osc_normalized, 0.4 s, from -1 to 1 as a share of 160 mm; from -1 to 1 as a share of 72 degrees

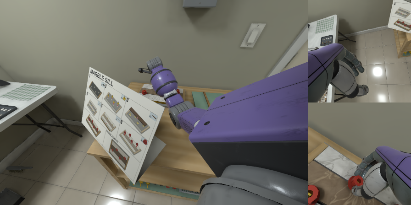R 563 -549 52, -1 0 -100, 47 -88 0, 21, tips 15 28 124, 24 65 125, 6 64 125, -10 42 56. L 558 292 435, -37 20 -91, -79 44 42, 30, tips 15 -24 125, 23 -69 125, 6 -69 125, -10 -40 66. Base. Head -49 41. Camera 154 -63 459, 50 -56 -66, -75 -66 0

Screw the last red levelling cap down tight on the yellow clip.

[-0.001, 0.000, -0.006, 0.011, -0.002, 0.638, 0.28, 0.008, -0.046, 0.001, 0.000, 0.030, -0.001, 0.000, 0.044, 0.000, 0.000, -0.003, 0.044, 0.000, 0.000, 0.000, 0.000, 0.000, 0.000, 0.38, 0.000, 0.000, 0.000, 0.000, 0.000, 0.000, 0.000, 0.000, 0.000, 0.000, 0.000, 0.000, 0.000, 0.000, 0.000, 0.000, 0.000]
